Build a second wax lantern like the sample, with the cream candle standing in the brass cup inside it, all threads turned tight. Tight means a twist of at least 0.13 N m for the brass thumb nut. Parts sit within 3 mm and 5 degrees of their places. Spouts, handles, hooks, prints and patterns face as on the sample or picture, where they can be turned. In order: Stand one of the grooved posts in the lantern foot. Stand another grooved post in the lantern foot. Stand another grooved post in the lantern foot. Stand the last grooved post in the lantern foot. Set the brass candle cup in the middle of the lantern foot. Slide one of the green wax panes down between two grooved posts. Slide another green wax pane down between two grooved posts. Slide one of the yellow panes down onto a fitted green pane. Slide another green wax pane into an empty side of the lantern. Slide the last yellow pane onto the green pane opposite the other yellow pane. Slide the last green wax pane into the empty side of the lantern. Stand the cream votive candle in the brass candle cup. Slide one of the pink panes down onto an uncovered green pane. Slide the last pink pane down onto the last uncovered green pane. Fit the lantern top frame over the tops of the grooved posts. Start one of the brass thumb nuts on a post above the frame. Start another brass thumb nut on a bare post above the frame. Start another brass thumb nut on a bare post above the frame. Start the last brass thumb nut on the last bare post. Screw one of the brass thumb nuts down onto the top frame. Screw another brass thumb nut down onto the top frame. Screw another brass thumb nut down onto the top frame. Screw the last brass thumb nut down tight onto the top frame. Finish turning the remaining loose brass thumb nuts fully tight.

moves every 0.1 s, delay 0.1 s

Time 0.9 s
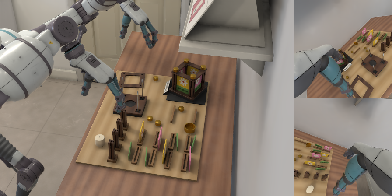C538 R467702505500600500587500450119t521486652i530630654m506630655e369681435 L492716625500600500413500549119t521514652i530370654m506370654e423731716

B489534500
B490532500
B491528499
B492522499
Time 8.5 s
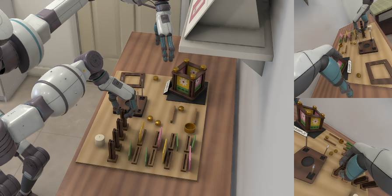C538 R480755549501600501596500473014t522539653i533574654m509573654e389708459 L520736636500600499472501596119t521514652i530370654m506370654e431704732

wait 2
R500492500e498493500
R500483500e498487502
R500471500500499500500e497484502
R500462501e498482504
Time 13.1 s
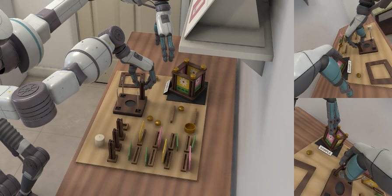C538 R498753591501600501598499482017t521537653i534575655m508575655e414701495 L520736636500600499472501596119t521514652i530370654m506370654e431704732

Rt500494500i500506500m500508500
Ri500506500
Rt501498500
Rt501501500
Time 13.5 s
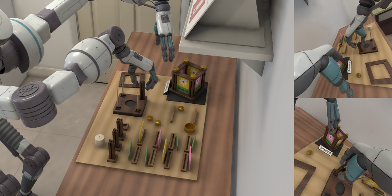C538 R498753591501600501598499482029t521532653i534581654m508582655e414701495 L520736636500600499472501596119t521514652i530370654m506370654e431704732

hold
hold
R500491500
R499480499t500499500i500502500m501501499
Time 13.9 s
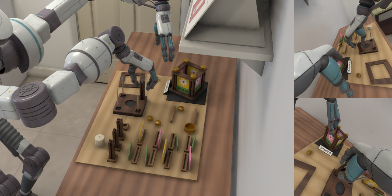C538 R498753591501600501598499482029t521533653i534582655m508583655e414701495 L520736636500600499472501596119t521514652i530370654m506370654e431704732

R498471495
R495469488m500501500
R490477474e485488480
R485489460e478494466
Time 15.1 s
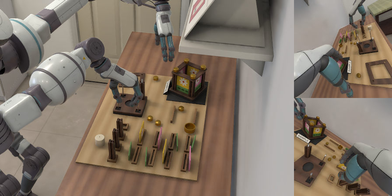C538 R482741547501600501598499480031t521532653i534584655m509584655e388700461 L520736636500600499472501596119t521514652i530370654m506370654e431705732

R488512467
R493517481
R498514492
hold
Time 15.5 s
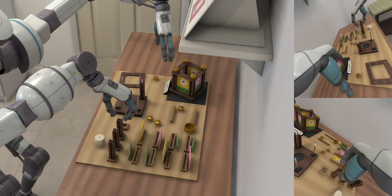C538 R477747534501600501598499480031t521532653i534584655m509584655e378705450 L520736635500600499472501596119t521514652i530370654m506370654e431705732

hold
hold
R499505501501501500500
R499511501501502500500
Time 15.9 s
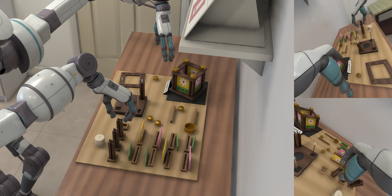C538 R477747534501600501598499480031t521532653i534584655m509584655e377705450 L520736636500600499472501596119t521514652i530370654m506370654e431704732

R499514500
R500513500
R500513500
R500511500e500504499
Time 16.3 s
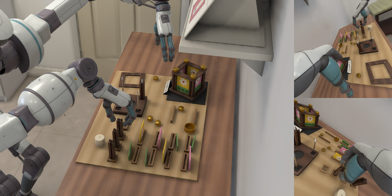C538 R477753534501600502598500478031t521532653i534584655m509584655e378708449 L520736636500600499472501596119t521514652i530370654m506370654e431705732

R500507500e499500499
hold
hold
Rt500501500i500498500m500498500
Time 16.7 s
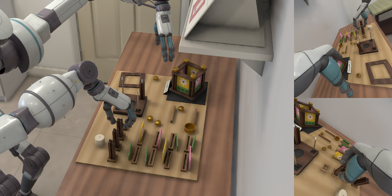C538 R477755534501600502598500478031t521532653i534584655m509584655e378709449 L520736636500600499472501596119t521514652i530370654m506370654e431704732

Rt500504500i500495500m500495500
hold
Ri500495500m500495500
Rt500503501i500495500m500495500
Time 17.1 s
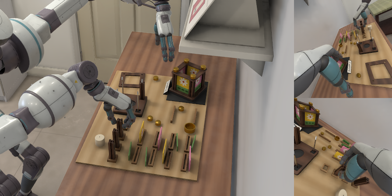C538 R477755534501600502598500478023t522536653i534579655m509579655e378709449 L520736636500600499472501596119t521514652i530370654m506370654e431704732

Ri500495500m500495500
Rt500504500i500495500m500495500
Rt500501500i500497500m500498500
Rt500509498i499497499m500497499
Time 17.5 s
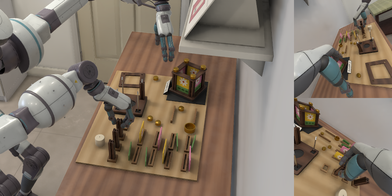C538 R477755534501600502598500478016t522537654i534574655m509574655e378709449 L520736636500600499472501596119t521514652i530370654m506370654e431704732

Rt501516495i499494498m500494497
Rt502522493i498492497m500492496
Rt502520494
Rt502520494i498489497m499490496
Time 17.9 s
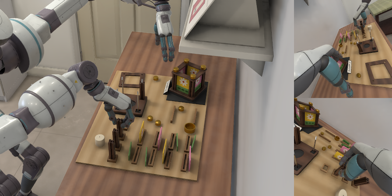C538 R477755534501600502598500478014t522540653i534574655m509574655e378709449 L520736636500600499472501596119t521514652i530370654m506370654e431704732

hold
Ri498489496
R500499500
R500493500
R500484500
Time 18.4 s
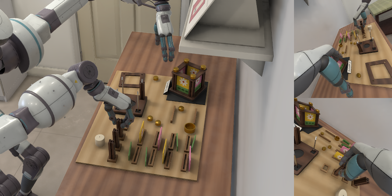C538 R477755534501600502598500478013t522540653i533574655m509574655e378709449 L520736636500600499472501596119t521514652i530370654m506370654e431704732

R500473502
R500463504e501481506
R500457511e505473512
R500457520
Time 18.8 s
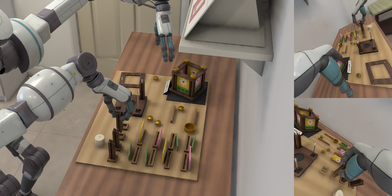C538 R477744535501600502598500478013t522540653i533574655m509574655e378704451 L520736635500600499472501596119t521514652i530370654m506370654e431704732

R500462532
R500471540
R501480545e523479529
R501486548e524480532
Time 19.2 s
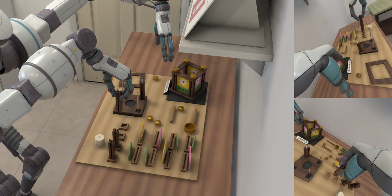C538 R477728548501600502598500479013t522540653i533574655m509574655e384694459 L520736635500600499472501596119t521514652i530370654m506370654e431704732

R500489550e525483534
R500490550e525485536
R500491550e522485535
R500491550e522486538
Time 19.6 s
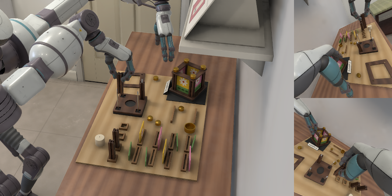C538 R477723569500600501598500478013t522540653i533574655m509574655e394686474 L520736636500600499472501596119t521514652i530370654m506370654e431704732

R500490550e520486539
R500493548500499500500e519489538
R500503536e514496526
R500512521e509501515
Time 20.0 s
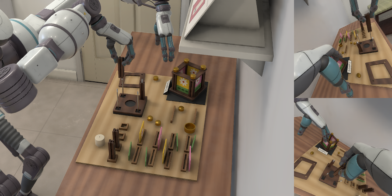C538 R477719590500600501598500479013t522540653i533574655m509574655e403680490 L520736636500600499472501596119t521514652i530370654m506370654e432704732

R500512508
hold
hold
hold
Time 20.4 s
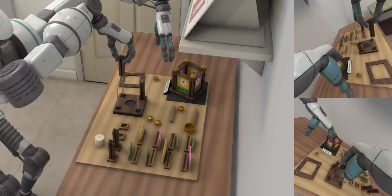C538 R477723596500600501598500479013t522540653i533574655m509574655e406681494 L520736635500600499472501596119t521514652i530370654m506370654e431704732

R500501500501497499500
R500504500501494499500
R500506499500495499500
R500507499500497499500
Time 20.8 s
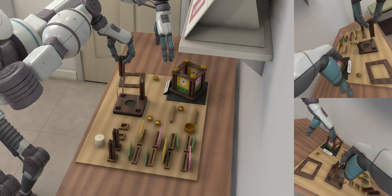C538 R477724596501600502599499483013t522540653i533574655m509574655e406682493 L520736636500600499472501596119t521514652i530370654m506370654e431705732

R500509500
R499513500t501520494
R500521500
R501528500e504512497
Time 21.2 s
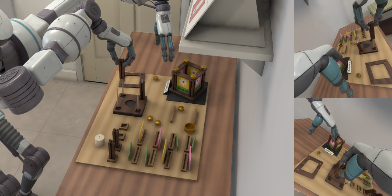C538 R477728596502600502599498486013t522540653i533574655m509574655e406685491 L520736636500600499472501596119t521514652i530370654m506370654e431704732

R500531500e504512497
R500529500e504513497
R500530500e505515498
R500529500e504514497
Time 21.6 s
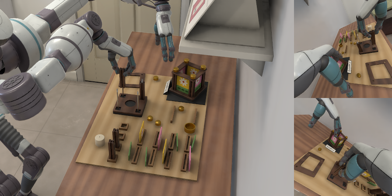C538 R477740596502600502599498486013t521540653i533574655m509574655e408690490 L520736635500600499472501596119t521514652i530370654m506370654e431704732

R500523500
R500517500
R499512500
R500508500t501515496i499492498m500493497
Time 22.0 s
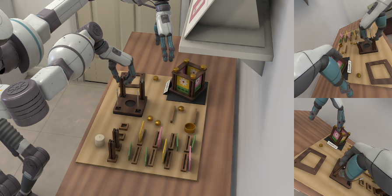C538 R477750596502600502599498486013t521540653i533574655m509574655e410696489 L520736635500600499472501596119t521514652i530370654m506370654e431704732

R500504500t500505499i500497499m500497499
R500502500t500499500i500500499m500501500
Ri500501500
Rm500501500
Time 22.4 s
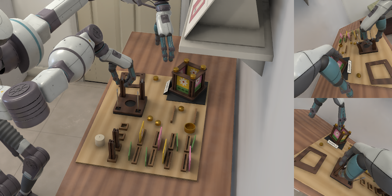C538 R477752596502600502599498486016t521538654i534575655m509575655e410697489 L520736636500600499472501596119t521514652i530370654m506370654e431704732

Rt500499500i499501500m500501500
Rt500497500i499503500m500503500
Rt500493500i500508500m500508500
R500500500t500495500i500506500m500506500
Rt500499500i501503500
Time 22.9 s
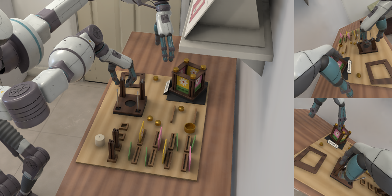C538 R477753596502600502599498486027t521533653i533581655m509581655e410697489 L520736636500600499472501596119t521514652i530370654m506370654e431704732

hold
hold
R500490500
R500478499
R500467495e492482498
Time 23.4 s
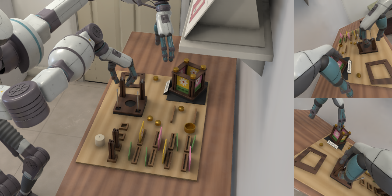C538 R477750596502600502599498486028t521534653i534582655m509582655e410697489 L520736635500600499472501596119t521514652i530370654m506370654e431704732

R499464487500501501500t500499500i500501500e488479494
R499472471t500498500i500502500m500502500
R499487455500501500500
R498500446500502500500
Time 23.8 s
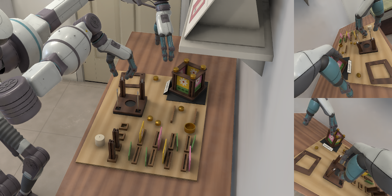C538 R477737587502600502599499485031t521533653i534584655m509583655e405690485 L520736636500600499472501596119t521514652i530370654m506370654e431704732

R498507445e474510462
R498509446500501501500e472510463
R498508447500501501500e471512464
R498508447e470513466
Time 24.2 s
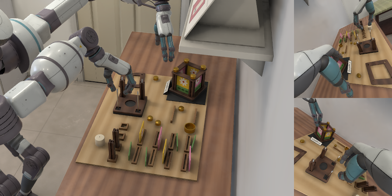C538 R476740563501600502599499483032t521532653i534584655m509584655e393694468 L520736635500600499472501596119t521514652i530370654m506370654e431704732

R498509446499501500500e469512468
R498509445499502500500e469514470
R498508446e469515472
R498509448500501501500e469515474
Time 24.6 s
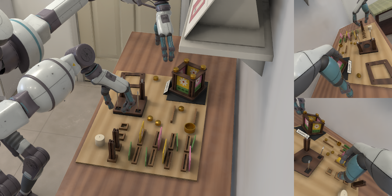C538 R475744540501600502598499481032t521532653i534584655m509584655e380700454 L520736635500600499472501596119t521514652i530370654m506370654e431705732

R499507451e470510478
R499507463499501500500
R499504476499501500500
R500502489
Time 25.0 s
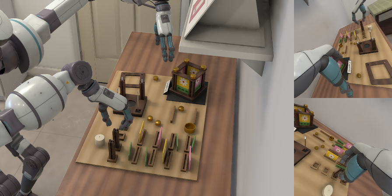C538 R474747522501600501598499480032t521532653i534584655m509584655e368705444 L520736635500600499472501596119t521514652i530370654m506370654e431705732

R500500497
hold
hold
R500506500500501500500
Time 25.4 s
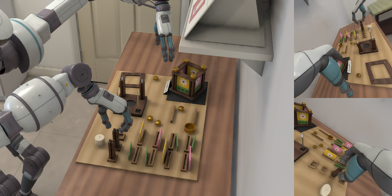C538 R474747520501600501598500480032t521532653i534584655m509584655e366706443 L520736636500600499472501596119t521514652i530370654m506370654e431704732

R501511500500502500500
R501514501
R500513501
R500513500
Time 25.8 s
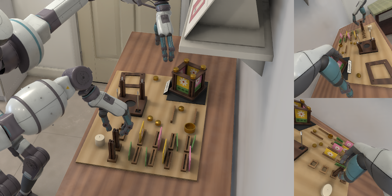C538 R474751520501600501598500478032t521532653i534584655m509584655e367708443 L520736635500600499472501596119t521514652i530370654m506370654e431704732

R500512500
R499507500
Re498499499
hold
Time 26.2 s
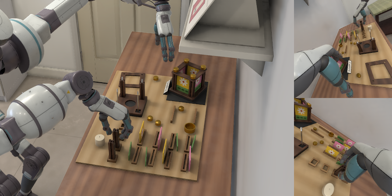C538 R474755520501600501598500478032t521532653i534584655m509584655e367711442 L520736635500600499472501596119t521514652i530370654m506370654e431704732

Rt500503500i500497500m500497500
R501500500t500506500i500494500m500494500
Rt500506500i500494500
Rt500505500i500494500m500494500
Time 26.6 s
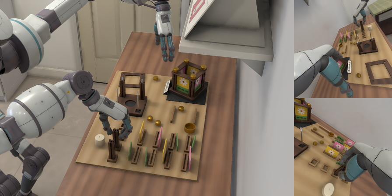C538 R474755520501600501598500478024t521536653i534580655m509580655e367710442 L520736636500600499472501596119t521514652i530370654m506370654e431704732

Rt500505500i500494500m500494500
Rt500505500i500494500m500494500
Rt500504499i499497499m500498499
Rt501512496i499495498m500496497
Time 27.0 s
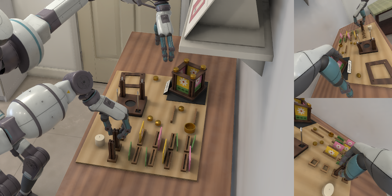C538 R474755520501600501598500478016t521538654i534574655m509575656e367710442 L520736636500600499472501596119t521514652i530370654m506370654e431704732

Rt502519494i498492497m500493496
Rt502520493i498490497m499491496
Rt502520493i498489496m499490496
hold
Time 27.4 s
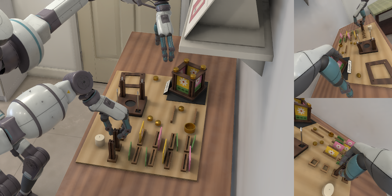C538 R474755520501600501598500478013t522541653i534575655m509575654e367710442 L520736636500600499472501596119t521514652i530370654m506370654e431704732

Rt502519494
hold
hold
R500492500
R500482501
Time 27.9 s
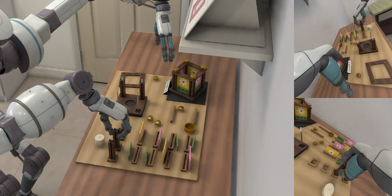C538 R474755520500600501598500478013t521541653i534574655m509574654e367710442 L520736636500600499472501596119t521514652i530370654m506370654e431704732

R503470508e506484507
R507465518e513477513
R513468532e524476521
R517474543e533479528
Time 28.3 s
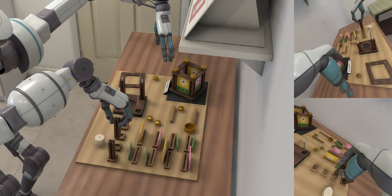C538 R476742525501600501598500478013t521541653i534574655m509574654e370704445 L520736635500600499472501596119t521514652i530370654m506370654e431704732

R519479548e536481532
R520480549e535482534
R519480549e534484536
R519480549500499499500e531483537
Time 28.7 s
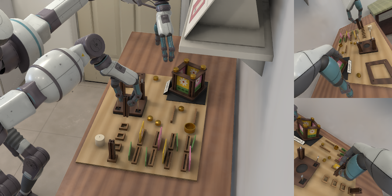C538 R485733546500600501598500478013t521541653i534574655m509574654e384695459 L520736636500600499472501596119t521514652i530370654m506370654e431704732

R519480548e529484538
R518481546e526485538
R514486536e520490531
R509490524e513494521
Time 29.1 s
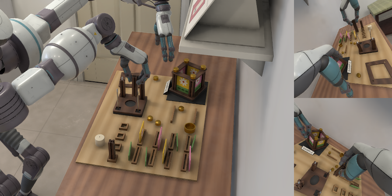C538 R492725566501600501598500479013t521541653i534574655m509574654e397688476 L520736636500600499472501596119t521514652i530370654m506370654e431704732

R504495511e506497510
R501499503e501499502
R500500499
hold
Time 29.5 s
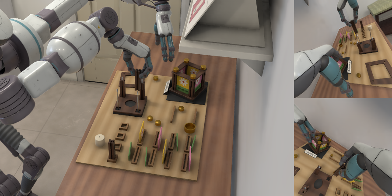C538 R494723570501600501598499479013t521541653i534574655m509574654e401687482 L520736635500600499472501596119t521514652i530370654m506370654e431704732

R500501500
R499504500500498499500
R498506500501496498500
R499507500
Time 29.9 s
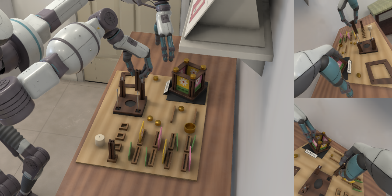C538 R494724570502600501598498481013t521541653i534574655m509574654e401687481 L520736636500600499472501596119t521514652i530370654m506370654e431704732

R500508499
R500513501
R500518501
R500524500e501509496
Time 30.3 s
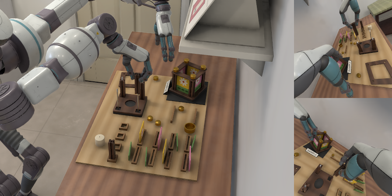C538 R494728570503600502598498482013t521541653i534574655m509574654e401690479 L520736636500600499472501596119t521514652i530370654m506370654e431704732

R500527499e502510497
R500528500e502512496
R500529500
R500528500t501520494
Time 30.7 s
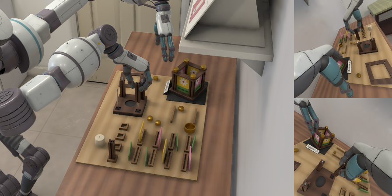C538 R494740570503600502598498482013t521541653i534574655m509574654e402695478 L520736635500600499472501596119t521514652i530370654m506370654e431704732

R500527500
R500521500
R500514500
R500510500e500502499
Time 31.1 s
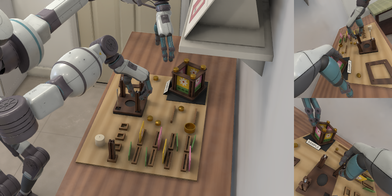C538 R494750570503600502598498482013t521541653i534574655m509574654e403701476 L520736635500600499472501596119t521514652i530370654m506370654e431704732

R500508500t501515496i499492498m500493498
R500504500t500505499i500497499m500498499
Rt500499500i499500500m500500499
Ri500501500m500501500
